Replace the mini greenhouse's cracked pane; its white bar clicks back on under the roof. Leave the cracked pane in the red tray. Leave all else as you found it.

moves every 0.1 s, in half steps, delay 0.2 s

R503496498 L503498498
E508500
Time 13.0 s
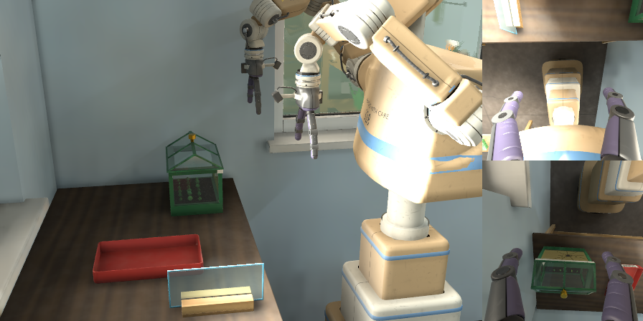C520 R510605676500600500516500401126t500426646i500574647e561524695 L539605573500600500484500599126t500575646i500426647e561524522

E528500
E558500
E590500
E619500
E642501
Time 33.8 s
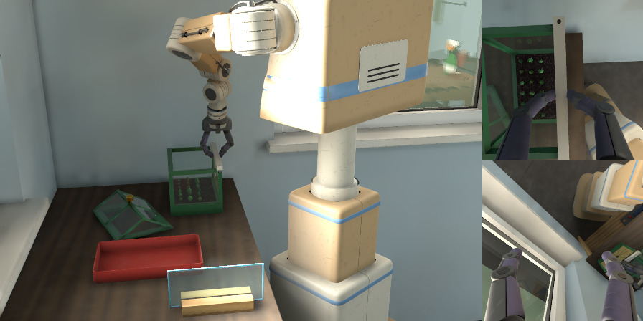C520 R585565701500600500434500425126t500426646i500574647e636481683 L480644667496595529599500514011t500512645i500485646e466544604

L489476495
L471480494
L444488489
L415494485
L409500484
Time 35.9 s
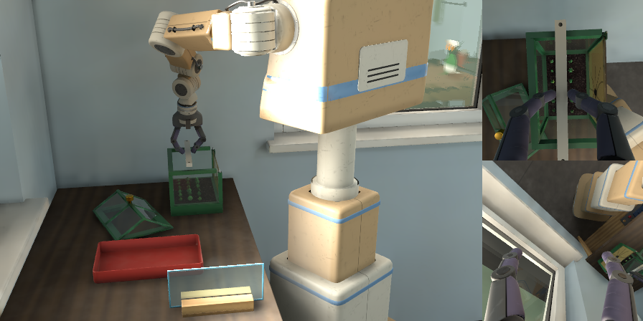C520 R585565701500600500434500425126t500426646i500574647e637481683 L458638664496595530599500514020t500517645i500481646e457539597

L590524508
L574522509
L545514502
L518504498
hold
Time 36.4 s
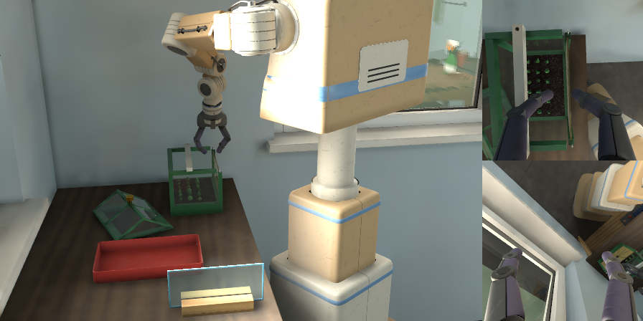C520 R585565701500600500434500425126t500426646i500574647e636481683 L477641666496596529599500514029t500523646i500477646e464542603

hold
L500498498
hold
hold
L499522496t500495500i500504500
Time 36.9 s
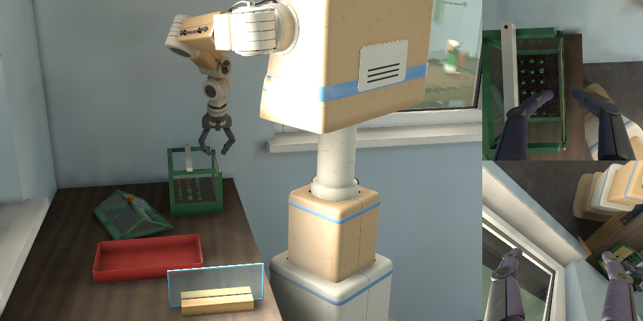C520 R585565701500600500434500425126t500426646i500574647e636481683 L479641666496595529599500514029t500523646i500477646e466543604

L498546498
L500546498t500495500i500504500
L499534496t500495500i500504500
L501518496t500495500i500504500
Lt500495500i500504500
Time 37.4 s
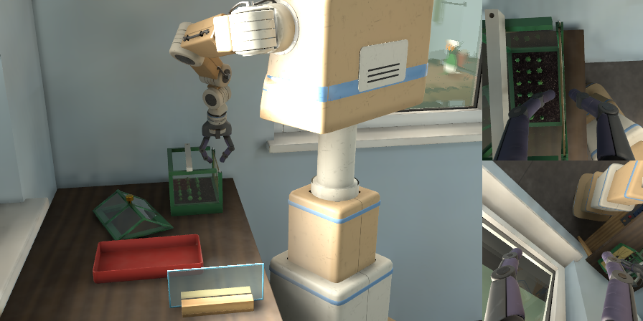C520 R585565701500600500434500425126t500426646i500574647e636481683 L479649667496596529599500514020t500518646i500481646e468548604

Lt500495500i500504500
Lt500495500i500504500
Lt500495500i500504500
Lt500495500i500504500
Lt500496500i500504500
